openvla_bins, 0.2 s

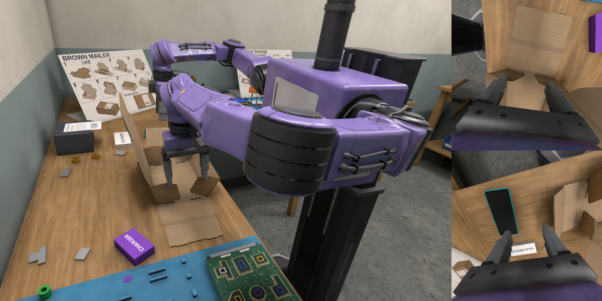R -234 -135 977, -15 88 45, 34 47 -81, 62. L -97 65 678, -1 88 48, -94 16 -31, 79. Base. Camera 455, 6 -89 -45

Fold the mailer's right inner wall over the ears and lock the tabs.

128 128 128 128 128 128 168 126 130 129 128 128 128 200 128 128 128
